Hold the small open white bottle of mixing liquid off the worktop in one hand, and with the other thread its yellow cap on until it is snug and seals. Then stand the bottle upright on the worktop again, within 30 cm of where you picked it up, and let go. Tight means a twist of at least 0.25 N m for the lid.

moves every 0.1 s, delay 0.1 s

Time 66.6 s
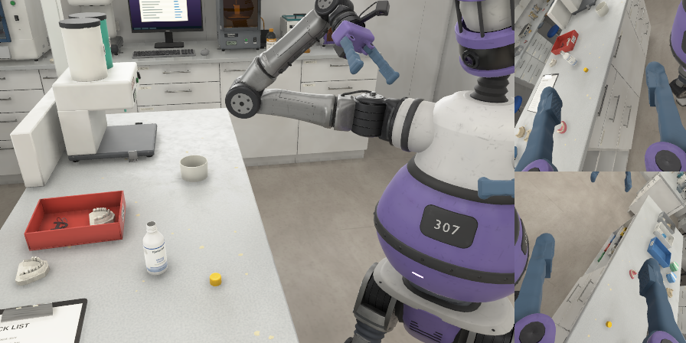C528 R561558465531550419420468450100e492589527 L591582393437540567578532554100e677622359

hold
R493505499500503499500
R483512498501508498500
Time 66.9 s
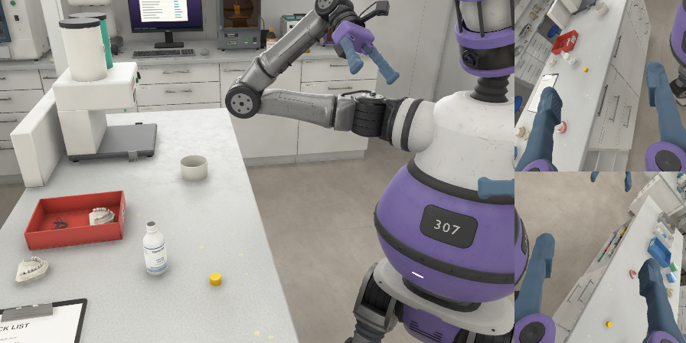C528 R560558465530549419419468450100e492589527 L591582393437540567578532554100e677622359

R474518498502512497500
R469521498502514496500e510519537
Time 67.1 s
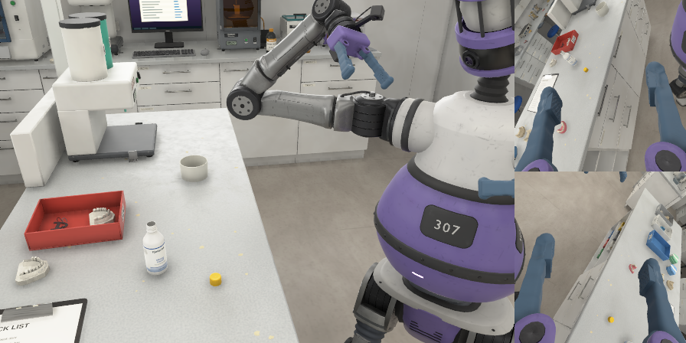C528 R556561465525550417415470456100e493592532 L591582393437540567578532554100e677622359

R467523497503515496500e506525517 Le499500500
R463526496503517496500e500533495
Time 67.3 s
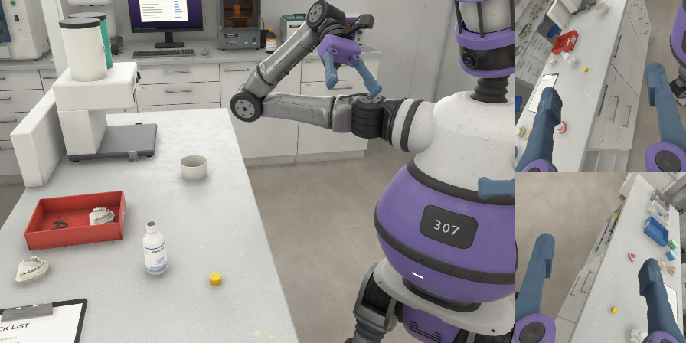C528 R549566464518550415410473465100e495597541 L591582393437540567578532554100e677622358

R459528496503519495500e499538486
R455531496503521495500
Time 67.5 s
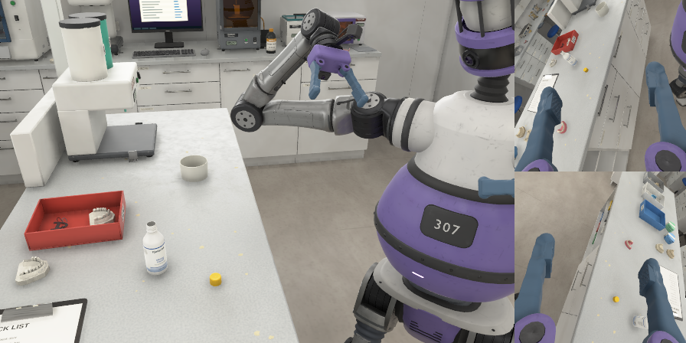C528 R540572463509552415405477477100e495604540 L591582393437540567578532554100e677622359

R453533496503522495500
R452534497504523494500e510537503
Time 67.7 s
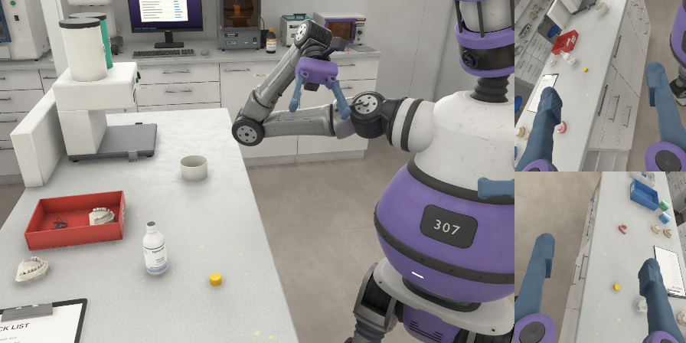C528 R533577462500553415403481488100e495613536 L591582393437540567578532554100e677622359

R451534497504523494500e516525523
R451534497504523494500e517517529
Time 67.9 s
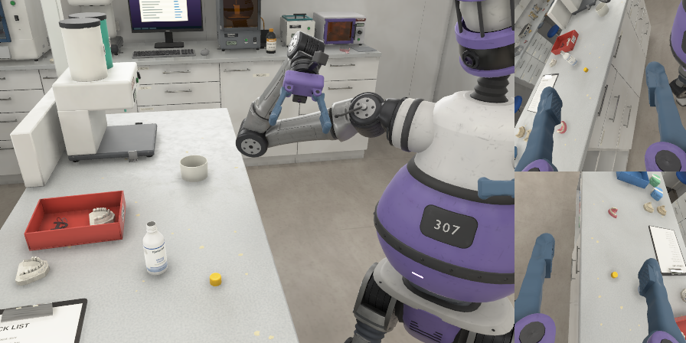C528 R520586461486556418401487508100e498622536 L591582393437540567578532554100e677622359

R452534497504524495500e513516517
R452534497504524495500e511516508
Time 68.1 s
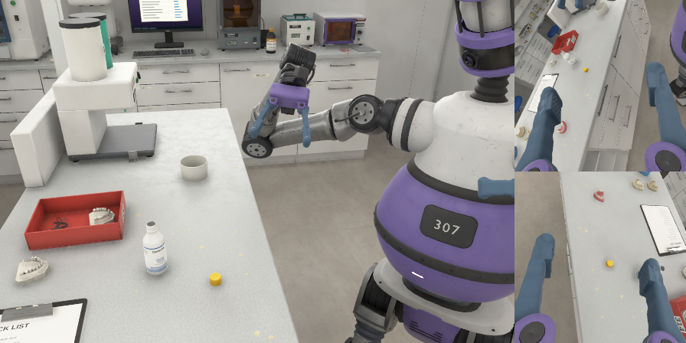C528 R509594461476559423403491524100e502626543 L591582393437540567578532554100e677622359

R451534497503523494500e510513507
R451534497503523494500e507508506
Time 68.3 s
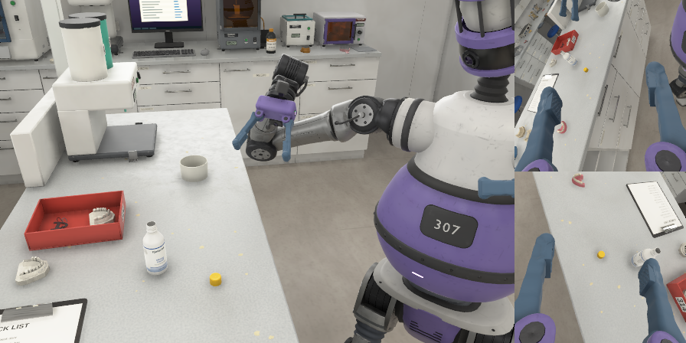C528 R501599460467562428407493536100e504630544 L591582393437540567578532554100e677622359

R452534497504523494500
R453534497504523494500
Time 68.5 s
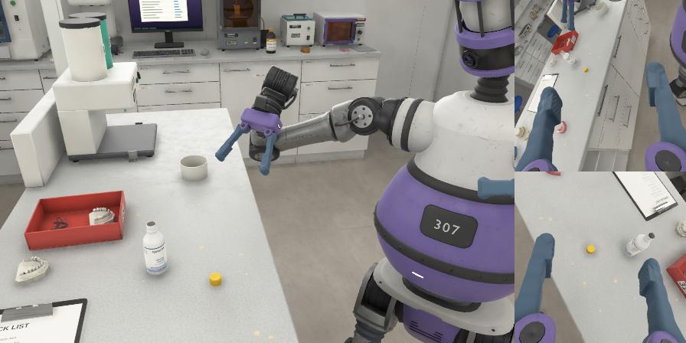C528 R488609459457566438416497555100e506632546 L591582393437540567578532554100e677622359

R455533498503522495500
R458530498502520495500
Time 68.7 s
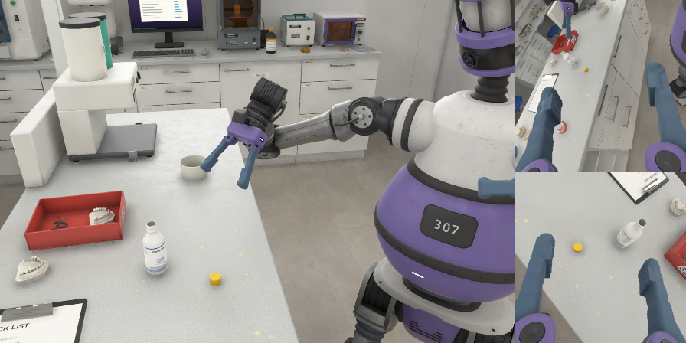C528 R478616459451570448427499568100e506631547 L591582393437540567578532554100e677622359

R462527498502518496500
R467524498502516496500
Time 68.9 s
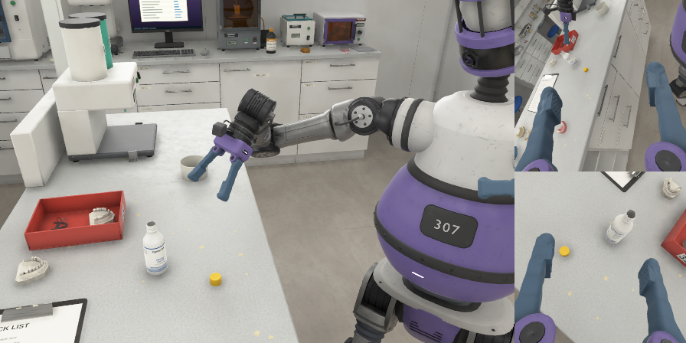C528 R469623458447573457437500578100e505630547 L591582393437540567578532554100e677622359

R471521497502515497500
R475517498502512497500
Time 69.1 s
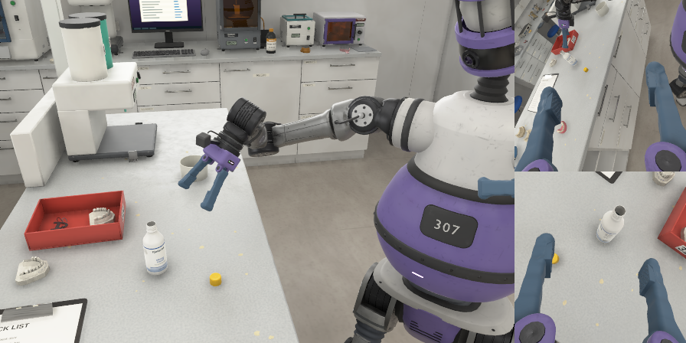C528 R462628458444575465447500585100e504629545 L591582393437540567578532554100e677622359

R480514498501510498500
R488509499500506499500
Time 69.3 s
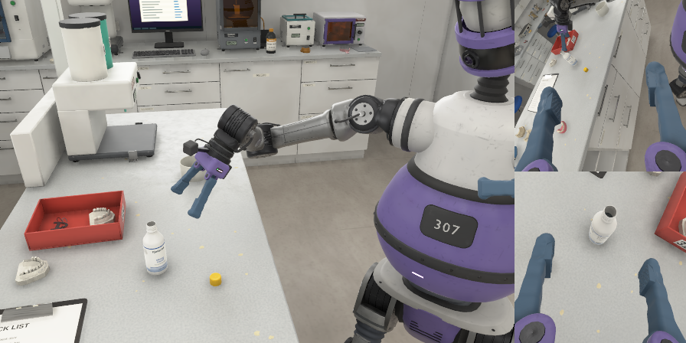C528 R457631458443577471454500589100e503629542 L591582393437540567578532554100e677622359

R496503499
hold
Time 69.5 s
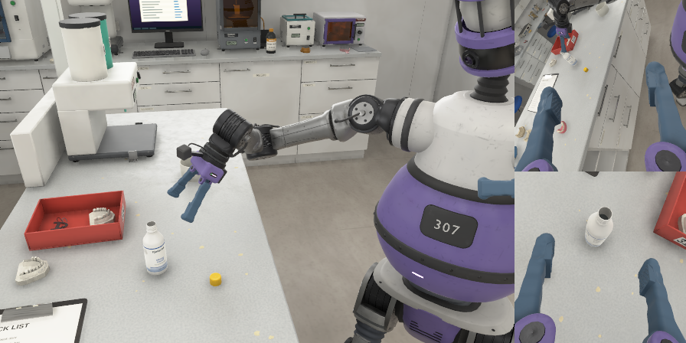C528 R455633458443577473457500590100e502629541 L591582393437540567578532554100e677622359

R501500499500500500500
hold
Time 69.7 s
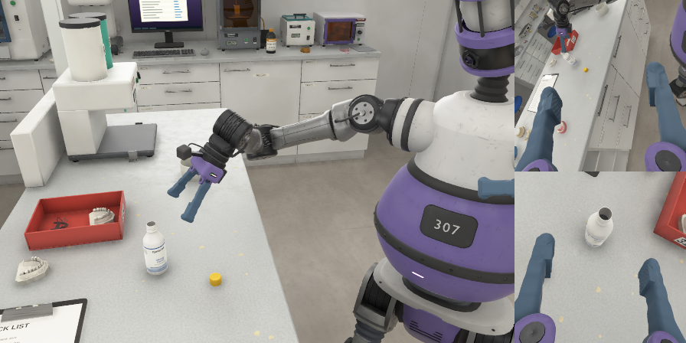C528 R455633457443577473457500590100e502629540 L591582393437540567578532554100e677622359

R499500500
R494507498
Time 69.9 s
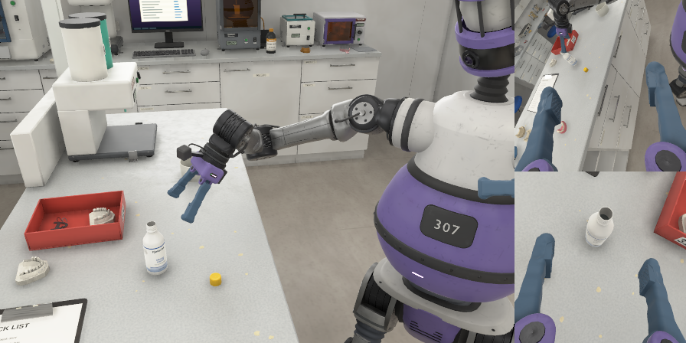C528 R455633457443577473457500590100e502630540 L591582393437540567578532554100e677622359

R488515494
R483523491
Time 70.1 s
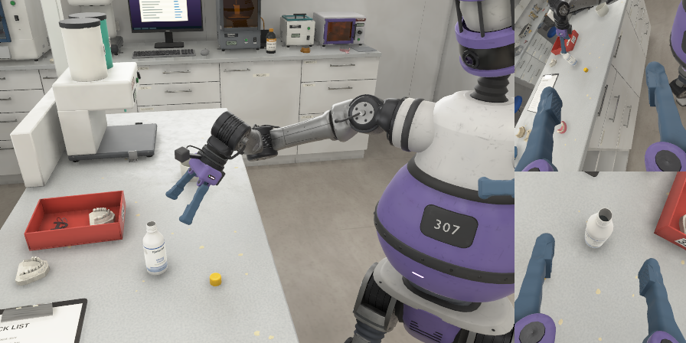C528 R453635457443577473457500590100e502630540 L591582393437540567578532554100e677622359

R480527490
R480527491
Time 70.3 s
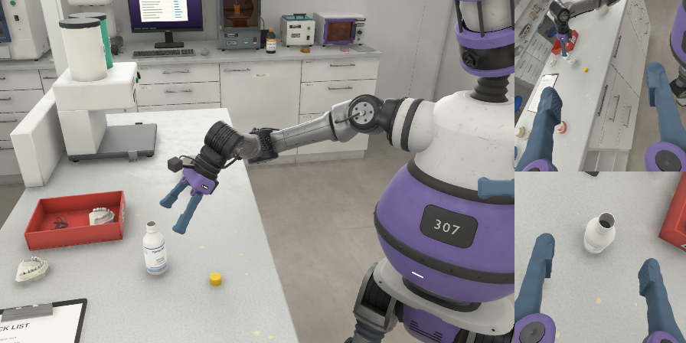C528 R449640455443578473457500590100e502632539 L591582393437540567578532554100e677622359

R481525491
R483522492
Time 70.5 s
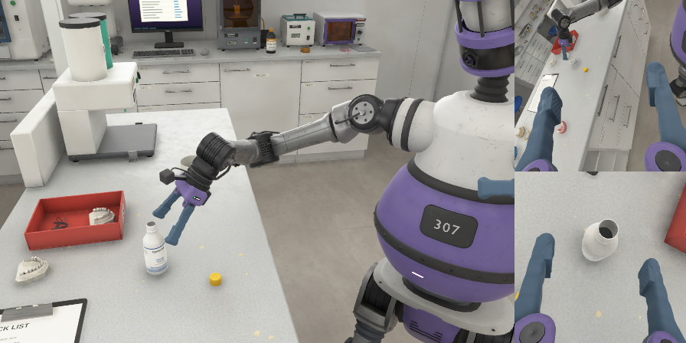C528 R444646453443578473457500590100e503634537 L591582393437540567578532554100e677622359

R486519493
R488515494e502509491
